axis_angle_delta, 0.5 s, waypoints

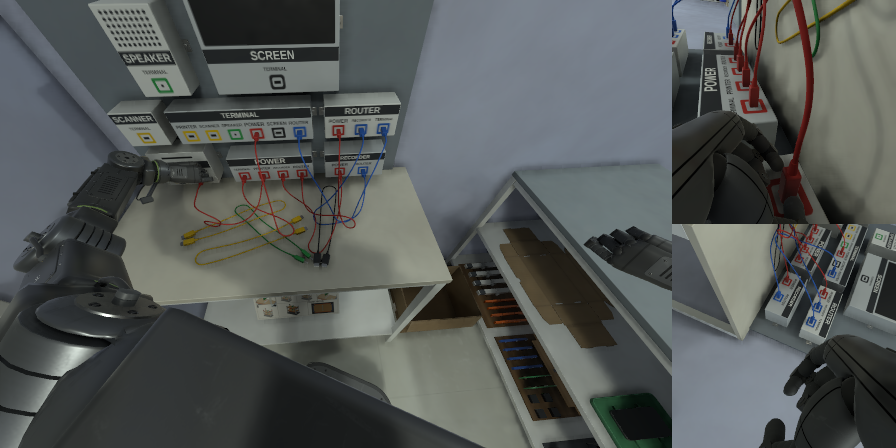R 502 -359 1073, 90 -8 -42, 9 100 0, 13, tips 15 22 90, 15 57 91, 6 36 62, -8 34 55, -18 33 50. L 502 643 914, 61 29 -74, -43 90 0, 15, tips 15 -20 91, 14 -58 92, 6 -37 60, -8 -35 52, -18 -33 48. Base. Head 21 52. Camera 122 27 1412, 58 22 -79, 35 -94 0

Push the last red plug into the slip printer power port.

right position: 0.0 0.1 0.0; rotation: 0.27 0.93 0.26 0.4; gripper: 1.3; thumb: 0.0 0.0 0.0; index: 0.0 0.0 0.1; middle: 0.0 0.0 0.0; ring: 0.0 0.0 0.0; little: 0.0 0.0 0.0
left position: -2.3 -0.9 2.5; rotation: 0.09 0.95 0.30 0.1; gripper: 1.5; thumb: 0.0 0.0 0.0; index: 0.0 0.0 0.0; middle: 0.0 0.1 0.2; ring: 0.0 0.0 0.2; little: 0.1 0.0 0.5
base: 0.0 0.0 0.0
